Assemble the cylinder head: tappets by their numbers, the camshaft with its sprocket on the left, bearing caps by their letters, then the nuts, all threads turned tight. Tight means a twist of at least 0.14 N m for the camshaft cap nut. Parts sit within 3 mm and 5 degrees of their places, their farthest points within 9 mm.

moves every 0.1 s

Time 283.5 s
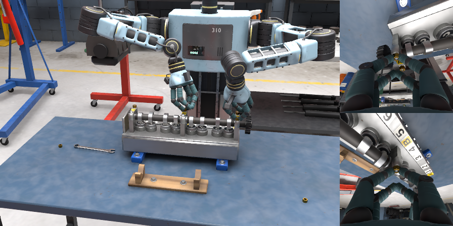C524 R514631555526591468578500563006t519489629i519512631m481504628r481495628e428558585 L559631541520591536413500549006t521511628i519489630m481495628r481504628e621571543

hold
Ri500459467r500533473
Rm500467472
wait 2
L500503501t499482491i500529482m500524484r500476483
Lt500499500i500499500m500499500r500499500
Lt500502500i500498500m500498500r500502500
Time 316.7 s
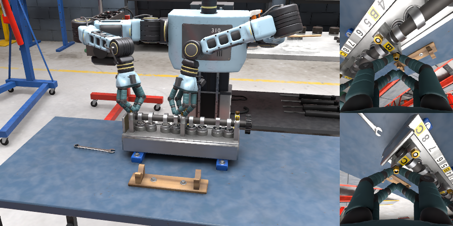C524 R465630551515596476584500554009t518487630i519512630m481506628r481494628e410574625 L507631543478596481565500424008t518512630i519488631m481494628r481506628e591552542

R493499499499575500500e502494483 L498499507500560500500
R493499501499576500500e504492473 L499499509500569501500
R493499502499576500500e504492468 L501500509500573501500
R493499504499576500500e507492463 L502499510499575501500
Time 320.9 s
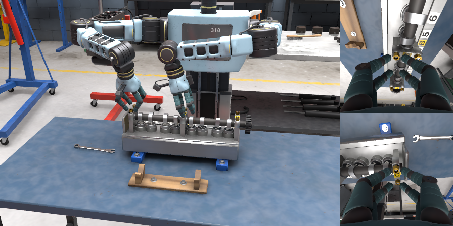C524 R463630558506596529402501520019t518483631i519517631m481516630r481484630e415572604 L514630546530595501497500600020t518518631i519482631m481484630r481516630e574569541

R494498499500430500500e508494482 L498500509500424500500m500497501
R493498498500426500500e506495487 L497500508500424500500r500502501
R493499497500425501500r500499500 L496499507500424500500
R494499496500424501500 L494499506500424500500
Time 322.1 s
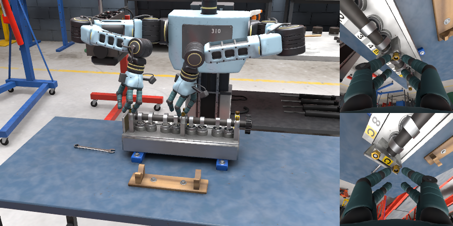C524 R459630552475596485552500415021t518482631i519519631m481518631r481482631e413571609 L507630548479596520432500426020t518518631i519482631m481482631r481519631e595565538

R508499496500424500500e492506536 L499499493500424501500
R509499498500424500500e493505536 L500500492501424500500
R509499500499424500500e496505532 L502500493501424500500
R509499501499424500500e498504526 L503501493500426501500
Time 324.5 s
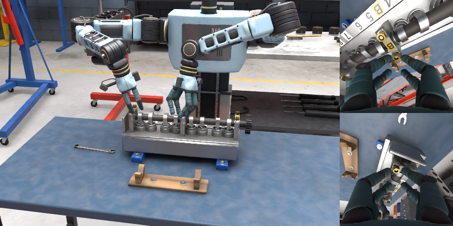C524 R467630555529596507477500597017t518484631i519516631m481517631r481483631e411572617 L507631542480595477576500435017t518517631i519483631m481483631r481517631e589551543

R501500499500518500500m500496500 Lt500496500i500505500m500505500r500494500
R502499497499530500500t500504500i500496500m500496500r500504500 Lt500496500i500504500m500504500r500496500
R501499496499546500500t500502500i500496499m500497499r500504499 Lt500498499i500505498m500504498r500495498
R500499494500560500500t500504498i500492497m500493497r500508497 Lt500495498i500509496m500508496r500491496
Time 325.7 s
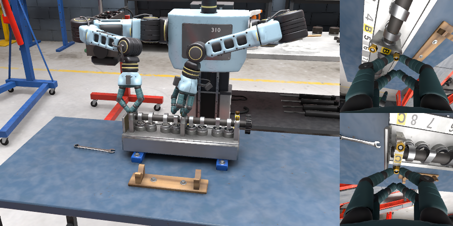C524 R462631550496596471599500486009t518488630i519512631m481507628r481494628e411573621 L506631545471596497513500401008t518512630i519488631m481494628r481506628e595556540

R493499504499576500500e506492465 L503499509500575501500
R494499505499576500500e509491462 L504499509500575501500
R495499506500576500500 L506499508500576501500
R496499508500576500500 L507499507500576501500
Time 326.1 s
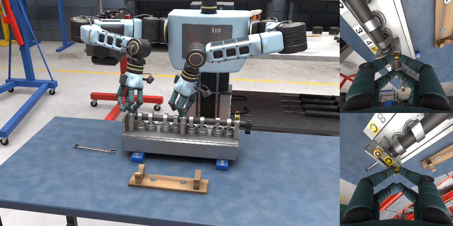C524 R460631552478596481566500424009t518488630i519512631m481507628r481494628e413571610 L507631548476596516445500416008t518512630i519488631m481494628r481506628e596564539

R497499509500575500500 L508499506500576500500
R499499509500575501500 L509500505500576500500
R501499509500575501500e508500479 L509500503500576500500
R503499510500575501500e507498484 L510499501500576500500
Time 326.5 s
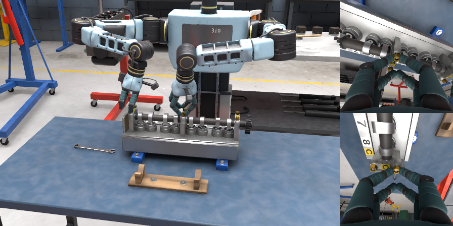C524 R459631555472596506480501402009t518488630i519512631m481507628r481494628e416570601 L510631550498596529400500494008t518513630i519488631m481494628r481506628e588570538

R505499509500575501500 L510499500500575500500
R506499508500575501500 L509499498500575500500
R507499507500576500500 L508499497500575500500
R508499506500575500500 L507499495500575500500
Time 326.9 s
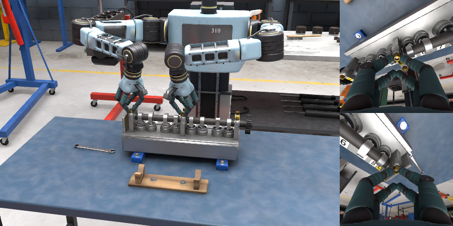C524 R461631558485596525415501448009t518488630i519512631m481507628r481494628e417571599 L513631548520596521427500568008t518513630i519489631m481494628r481506628e579571540

R509499504500575500500e495503511 L506499494500575500500
R510499502500573500500e494502514 L505499493500575500500
R509499501500564500500e493500517 L503499493500576500500
R507498500500551500500 L502499493500576500500
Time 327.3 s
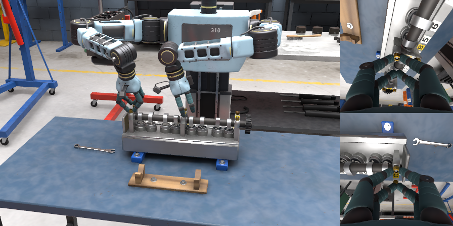C524 R464631558507596529402501521009t518487630i519512630m481507628r481494628e415572603 L514631545529596500500500600008t519513630i519489631m481494628r481506628e574569541

R505498500500533500500 L500499493500576500500
L498499493500575500500e506487500
R502499501 L497499494499575500500e512488498
L496499495499573500500
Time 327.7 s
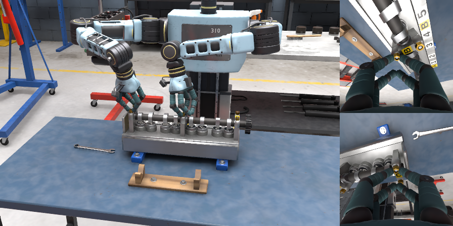C524 R464631558513595527409501541009t518487630i519512630m481507628r481494628e414572606 L513631543520596478573500568008t519513630i519489631m481494628r481506628e576566541

L496499497499564500500
Rt500504500i500491497m500498500r500501500 L497499498500551499500
Rt500502500i500493498m500500501r500499501 L499499499500533500500
L500499500
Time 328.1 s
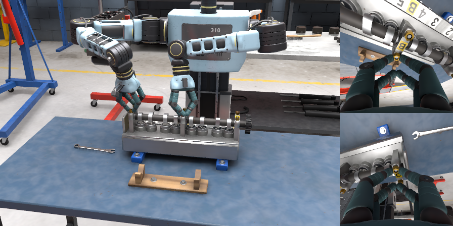C524 R464631558513596527409501541009t518487631i519512631m481507629r481494629e414572606 L511631542507595471597500524008t519513630i519488631m481494628r481506628e580564540

Rt500504499
Ri500494497
hold
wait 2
Rt500503499i500495498 L504499501500486500500t500495498i500509496m500504498r500495498
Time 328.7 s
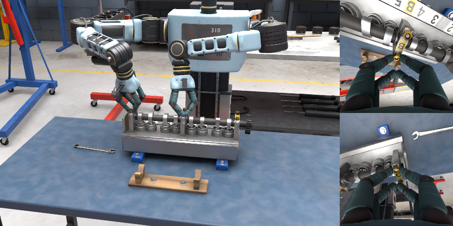C524 R464631558513596527409501541010t518487631i519512630m481508629r481493629e414572606 L511631542505595470598500518008t519513630i519488631m481494628r481506628e581564540

Rt500501500i500498500 L505499501500472500500t500498500i500503499m500501500r500498500
Rt500499500i500501500m500501500r500499500 L507498503500453500500t500501500i500499500m500499500r500501500
Rt500497500i500503500m500504500r500496500 L508498504501439500500t500504500i500497500m500497500r500503500
Rt500495500i500505500m500505500r500495500 L508498506501429500500t500505500i500496500m500496500r500504500
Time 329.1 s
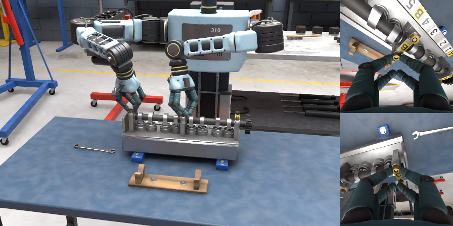C524 R464631558513596527409501541012t518486631i519513631m481508629r481492629e414572606 L512631542514595473589500547011t519514631i519486631m481493629r481507629e578565541

R501499501500498500500 L506499508500425500500
R500499501500488500500t500498500m500505501r500494501 L505499509500424500500t500501500i500497499m500495500r500504500
R498499502500474501500m500505501r500494501 L503499510500424499500i500498500m500494501r500506501
R496498502500455501500m500505501 L502499510500424500500t500501500m500494502r500506502
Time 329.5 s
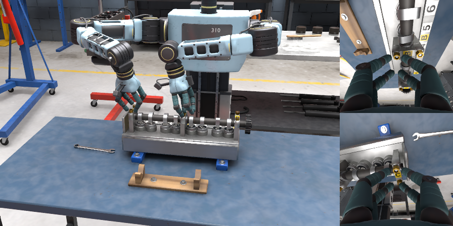C524 R464630558510596528405501532020t518482631i519518631m481514630r481486630e414572605 L514630545529596495518500598019t519517631i519482631m481488629r481512629e574568541

R495498501500440500500m500504501r500496501 L500500509500425499500m500495502r500505502
R494498500500430500500 L499500509500425500500r500504501
R493498498500426500500m500502501e506495487 L497500508500424500500m500497501
R493498497500425501500 L495499507500424500500
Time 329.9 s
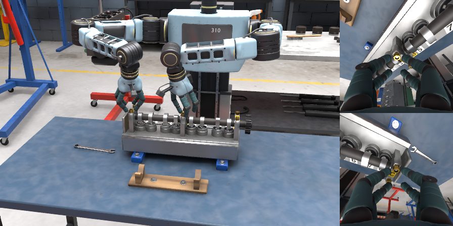C524 R462630558493596528403501474020t518482631i519518631m481517631r481483631e416571600 L514631548525595515449500586021t519518631i519482631m481483631r481517631e577571540

R494498496500424501500 L494499506500424500500e524499495
R496499495500424501500e500498500 L493499504501424500500e527499495
R497499493500424500500e497499506 L493499503501424500500e530497496
R499499492500424500500e495499511 L493498501501424500500r500500501e531495497
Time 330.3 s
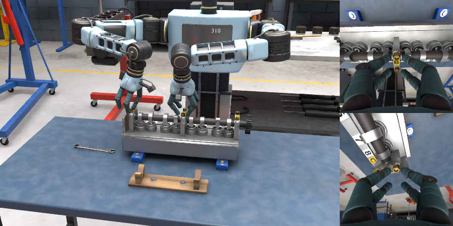C524 R459630556474596513454500411020t518482631i519518631m481518631r481482631e416570600 L511631549506596529402500520021t519519631i519482631m481482631r481518631e585571539

R501500492501424500500e493499517 L493499499501424500500e530492498
R503499493500424501500 L493499497501424500500e527487500
R504499493500424501500 L494499496501424500500e523484501
R506499494500424501500 L496499495501424500500e518479503
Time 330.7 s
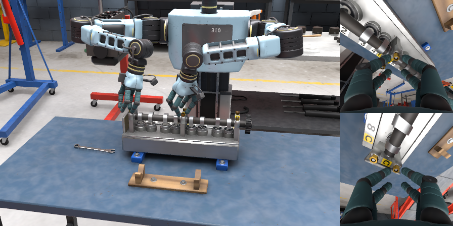C524 R459630552474596488543500410020t518482631i519518631m481518631r481482631e414570607 L508631549481596522425500434021t519519631i519482631m481482631r481518631e594567538

R507499495500424500500 L497499494500424500500e511476504
R508499496500424500500 L499499493500424501500e503473506
R509499498499424500500 L500499492500424501500
R509499500499424500500 L502500493501423501500
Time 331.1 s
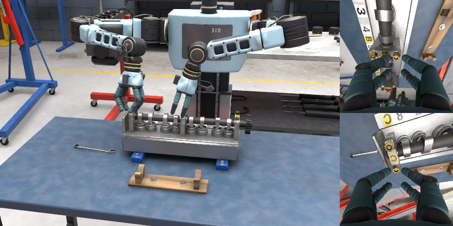C524 R462630551491596473596500470020t518482631i519518631m481518631r481482631e411572618 L506630546471596500498499400021t519519631i519482631m481482631r481518631e596559540

R510499501499424500500 L503501493501425501500
R509499502499424500500 L504501494500435501500
R509499504499424500500 L504501495500448501500
R508499506499424500500 L504500497500467501500
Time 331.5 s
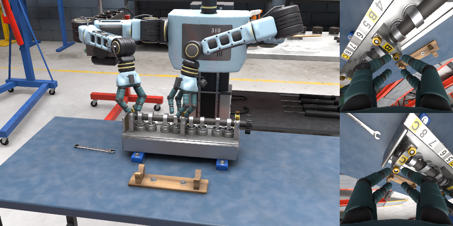C524 R465630551514596475587500550020t518482631i519518631m481518631r481482631e410574625 L507631543477595480565500424021t519519631i519482631m481482631r481518631e591552542

R507499507499423500500 L503499499500482500500
R506500508499423500500e502496485
R504500508499425499500e503495478
R503500508500435499500e503493477 L501500501
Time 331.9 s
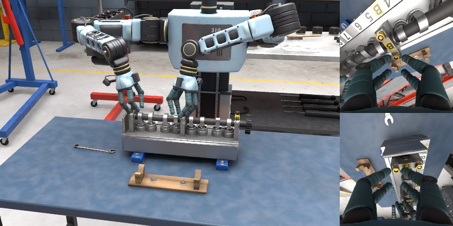C524 R467630553528596494522500598020t518482631i519518631m481518631r481482631e411574622 L508631542481595477576500435021t519519631i519482631m481482631r481518631e589551542

R501500507500448500500
R501500505500467500500
R501500503
hold
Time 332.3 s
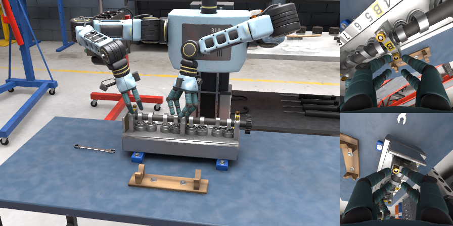C524 R467630555529595507477500597020t518482631i519518631m481518631r481482631e411573617 L508631542481595477576500435021t519519631i519482631m481482631r481518631e589551542

R501499501499498500500
hold
hold
R501500500500503500500t500505500i500495500m500495500r500504500 Lt500496501i500505500m500505500r500494500
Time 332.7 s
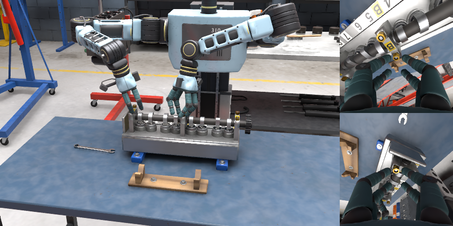C524 R467630555529596507475500597020t518482631i519518631m481518631r481482631e411573617 L508631542481595477576500435021t519519631i519482631m481482631r481518631e589551542

R502500500500508500500
R502500499500519500500t500505500i500495500m500495500r500504500 Lt500496500i500505500m500505500r500494500
R502499498500531500500t500503500i500496500m500496500r500504500 Li500502499m500502499r500497499
R500499496500547500500t500503499i500495498m500495498r500504499 Lt500495498i500507497m500506498r500493497
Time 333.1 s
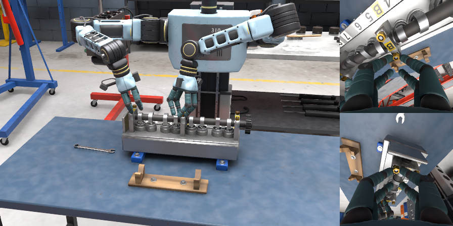C524 R467631555530595502491500600011t518486631i519514631m481513631r481486631e411573619 L508631542481595477576500435013t519514631i519486631m481486631r481512631e589552542

R500499494500560500500t500506497i500491496m500491496r500508497 Lt500493497i500511495m500510496r500489495
R498499493500569500500t500509496i500488494m500489495r500510495 L501499501500503500500t500492497i500513495m500512496r500488495
R497499493500573500500 L501499501500508500500i500513495m500509496
R496499494500574500500i500488495r500506497 L500499502500519500500
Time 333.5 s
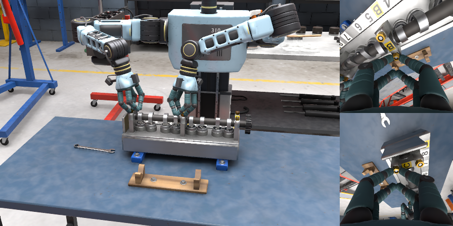C524 R466631552526596486547500588009t518488630i519512630m481506628r481493628e410574625 L508631542481596478575500434009t519512630i519487630m481493629r481505628e589552542

R494499496500575500500m500495498 L499499504500531500500i500513495
R494499497500575500500i500487495r500505498e501496491 L499499506500547500500e517512495
R493498499499576500500e502494482 L499499507500560500500e519516494
R493498500499576500500e503492474 L500499508500569501500e517521494
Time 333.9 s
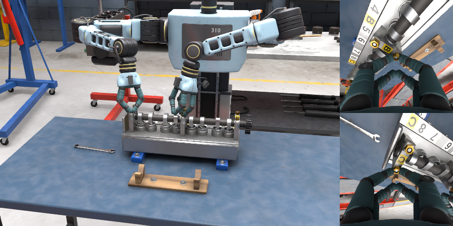C524 R463631550504596472599500517009t518488630i519513631m481506628r481493628e410574623 L506631544473596488540500408008t519512630i519487631m481493628r481505628e594555541

R493498502499576500500e505493467 L501499509500573501500
R493499504500576500500e507492463 L503499509500575501500
R494499505500575500500 L504499509500575501500
R495499507500575500500 L506499508500575501500
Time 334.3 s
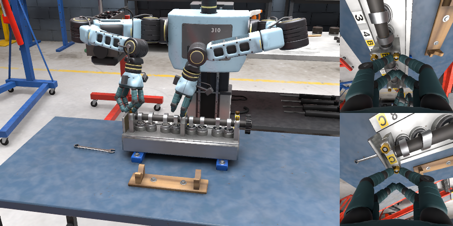C524 R460631551482596477580500439009t518488630i519513631m481506628r481493628e412572613 L506631547473596511463500407008t519512630i519487631m481493628r481505628e596562539

R496498508500575501500 L507499507500575501500
R498498509500576501500e510497469 L508499506500576500500
R499499509500576501500e510498473 L509500505500576500500
R501499509499576501500e509497479 L510499503500576500500
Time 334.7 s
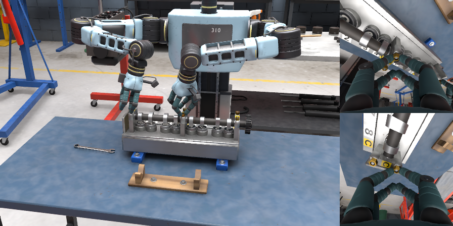C524 R459631554472596495520501402009t518488630i519513631m481506628r481493628e415571603 L508631549487596526411500454008t519512630i519488631m481493628r481505628e591569538

R503499509499575501500e507499485 L510499502500576500500
R505499509500575500500e505501490 L510499500500576500500
R506498508500575500500e502502496 L509499498500575500500
R507498507500575500500e499501502 L508499496500575500500
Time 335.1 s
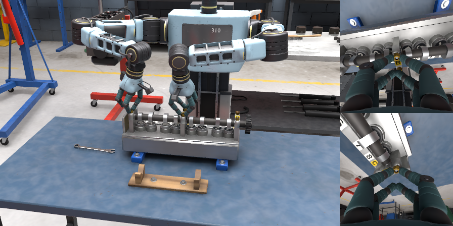C524 R460631557478596520434501424008t518488630i519512631m481506628r481493628e417571599 L512631549513595527410500543008t519513630i519488631m481493628r481505628e581571539

R508499505500575500500 L508500495500575500500
R509499504500576500500 L506499494500575500500
R509499502500574500500 L505499493500575500500
R509499501500564501500 L503499493500576500500
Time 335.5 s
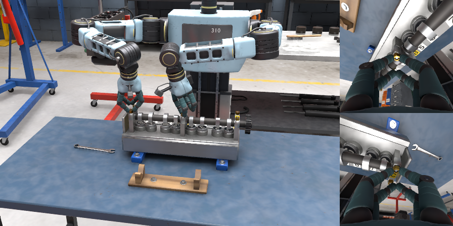C524 R462631558500596529400501496008t518488630i519512631m481506628r481493628e416572602 L514631547528596509470500595008t519513630i519488630m481493628r481505628e575570541

R507498500500551501500 L501499492499576500500
R505498500500533500500 L500499493499576500500
L498499493499575500500
L497500494500575500500
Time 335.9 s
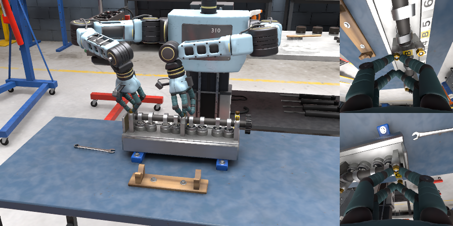C524 R464631558512596527408500540008t518488631i519512631m481506628r481493628e414573606 L514631544525596485549500587008t519513630i519488631m481493628r481505628e575567541

L495500495500573499500
L495499497500564499500
R501499501 L496499498499551500500
L498499500499533500500
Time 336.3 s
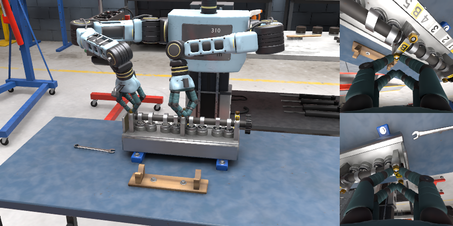C524 R464631558513595527409501542008t518488630i519512631m481506628r481493628e414573606 L512631542512595473592500539008t519513630i519488631m481493628r481505628e579565540

L500499500
hold
hold
hold
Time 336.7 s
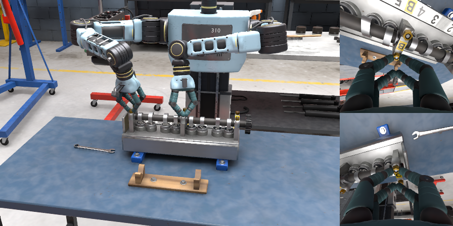C524 R464631558513596527409501541008t518487631i519512631m481506628r481493628e414573606 L511631542505595470598500518008t519512630i519488631m481493628r481505628e581565540

hold
Rt500504499i500494498m500497499r500503499 L503499501501487500500t500496499i500506498m500503499r500497499
Rt500499500i500499500m500501500r500501500 L505499502501473500500t499500500i500499500m500499500r500499500
Rt500498500i500502500m500502500r500498500 L506498503500454500500t500502500i500498500m500498500r500502500
Rt500496500i500504500m500504500r500496500 L507498505500439500500t500504500i500496500m500496500r500504500
